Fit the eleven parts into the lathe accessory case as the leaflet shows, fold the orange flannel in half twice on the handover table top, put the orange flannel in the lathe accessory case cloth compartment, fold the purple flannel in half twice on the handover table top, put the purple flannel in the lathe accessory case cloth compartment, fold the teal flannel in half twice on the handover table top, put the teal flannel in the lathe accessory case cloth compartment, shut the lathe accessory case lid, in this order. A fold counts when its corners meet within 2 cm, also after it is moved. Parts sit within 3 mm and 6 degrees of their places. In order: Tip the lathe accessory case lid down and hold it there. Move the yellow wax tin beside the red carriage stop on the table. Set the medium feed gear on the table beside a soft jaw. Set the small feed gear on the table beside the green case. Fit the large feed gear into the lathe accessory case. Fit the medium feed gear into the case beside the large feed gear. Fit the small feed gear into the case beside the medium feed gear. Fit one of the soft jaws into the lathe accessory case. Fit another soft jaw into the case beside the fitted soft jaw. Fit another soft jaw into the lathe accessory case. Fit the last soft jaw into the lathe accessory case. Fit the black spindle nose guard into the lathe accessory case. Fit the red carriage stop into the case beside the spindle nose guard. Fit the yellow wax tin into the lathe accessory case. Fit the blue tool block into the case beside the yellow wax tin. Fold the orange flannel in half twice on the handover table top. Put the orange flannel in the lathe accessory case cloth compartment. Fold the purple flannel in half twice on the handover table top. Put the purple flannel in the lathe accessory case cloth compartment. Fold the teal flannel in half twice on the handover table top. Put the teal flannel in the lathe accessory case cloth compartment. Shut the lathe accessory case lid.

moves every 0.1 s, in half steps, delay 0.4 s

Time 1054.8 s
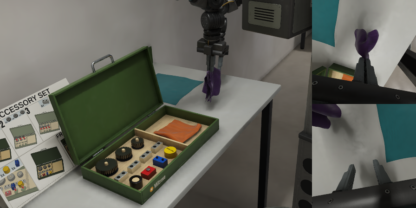C527 R554678672486597480419500559044e619584682 L544655621494600503587507450003e499558598

hold
hold
hold
hold
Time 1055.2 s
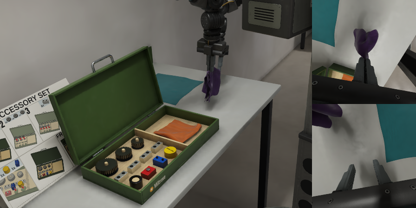C527 R554678672486597480419500559044e619584682 L544655621494600503587507450003e499558598

hold
L482492488
L464484476500502502500
L454482468
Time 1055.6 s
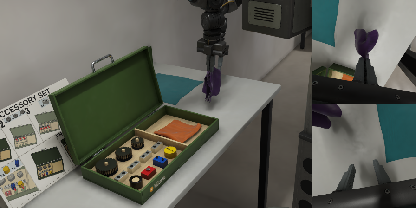C527 R554678672486597480419500559044e619584682 L544655621494600504587507450003e499557598

L454482466500502502500
L454484466
L452484466502502502500e460476464
L448490462
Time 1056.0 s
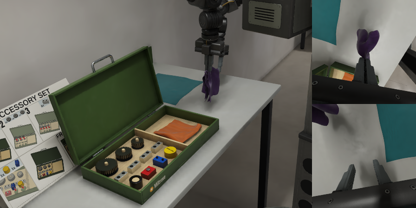C527 R554678672486597480419500559044e619584682 L540654619494600504586507450003e495556596

L444494458500502502500
L442498454500504502500
L440500454
L440500452502504502500
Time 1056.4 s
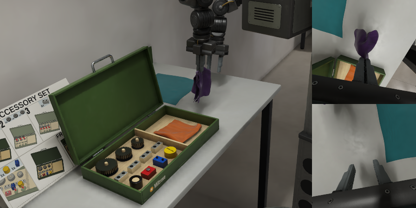C527 R554678672486597480419500559044e619584682 L531651612493600504586509449003e487553589

L442500452
L440498452500502502500
L442498454500502502500e462488430
L440500454500504502500
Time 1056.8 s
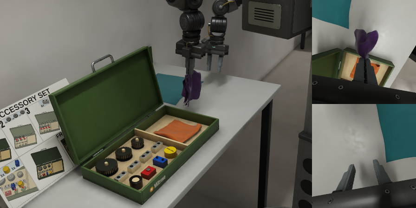C527 R554678672486597480419500559044e619584683 L519650603492600505584510447003e477551578

L444502458502504502500
L450504464502502502500
L454504470
L458506474500502504500
